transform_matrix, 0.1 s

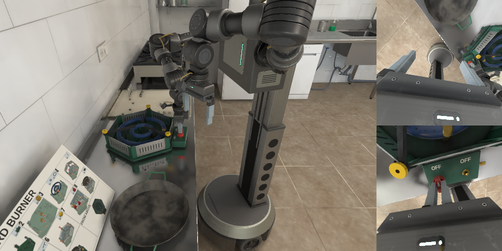R 400 -3 100, -1 0 -100, -36 -93 0, 11. L 418 323 384, 0 0 -100, 38 -93 0, 110. Base. Camera 643 986 790, -23 -81 -54, -96 28 -1
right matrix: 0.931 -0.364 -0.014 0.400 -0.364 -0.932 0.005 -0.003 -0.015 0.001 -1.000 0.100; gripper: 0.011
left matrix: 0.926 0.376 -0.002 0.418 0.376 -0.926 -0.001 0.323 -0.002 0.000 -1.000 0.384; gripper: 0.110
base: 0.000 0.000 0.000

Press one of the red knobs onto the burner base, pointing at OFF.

right matrix: 0.932 -0.363 -0.014 0.400 -0.363 -0.932 0.005 -0.003 -0.015 0.001 -1.000 0.096; gripper: 0.000
